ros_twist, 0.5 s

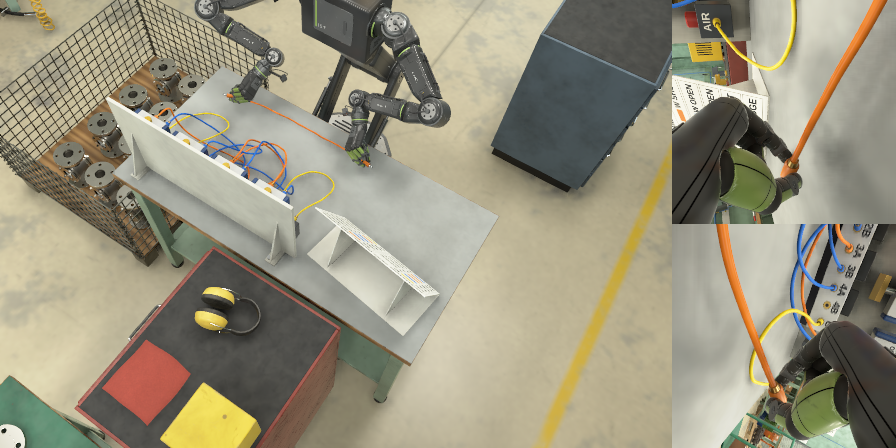R 398 -250 867, 38 -78 -50, 85 51 -14, 3, tips 15 33 124, 16 58 126, 6 45 63, -10 42 56, -22 41 51. L 348 317 842, 13 73 -67, -98 17 0, 3, tips 15 -34 124, 16 -59 126, 7 -45 63, -10 -42 56, -22 -41 51. Base. Camera 1425 843 2550, -41 -24 -88, -55 83 3

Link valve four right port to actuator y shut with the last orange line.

right_twist: {linear: {x: 0.000, y: 0.001, z: 0.000}, angular: {x: 0.00, y: 0.00, z: 0.00}}
right_gripper: {position: 0.000}
right_thumb: {thumb_x: 0.000, thumb_y: 0.000, thumb_z: 0.000}
right_index: {index_x: 0.000, index_y: 0.000, index_z: 0.000}
right_middle: {middle_x: 0.000, middle_y: 0.000, middle_z: 0.000}
right_ring: {ring_x: 0.000, ring_y: 0.000, ring_z: 0.000}
right_little: {little_x: 0.000, little_y: 0.000, little_z: 0.000}
left_twist: {linear: {x: 0.035, y: -0.020, z: 0.043}, angular: {x: 0.00, y: 0.00, z: -0.47}}
left_gripper: {position: 0.000}
left_thumb: {thumb_x: 0.000, thumb_y: 0.000, thumb_z: 0.000}
left_index: {index_x: 0.001, index_y: 0.002, index_z: -0.001}
left_middle: {middle_x: 0.000, middle_y: 0.000, middle_z: 0.000}
left_ring: {ring_x: 0.000, ring_y: 0.000, ring_z: 0.000}
left_little: {little_x: 0.000, little_y: 0.000, little_z: 0.000}
cmd_vel: {linear: {x: 0.000, y: 0.000}, angular: {z: 0.000}}
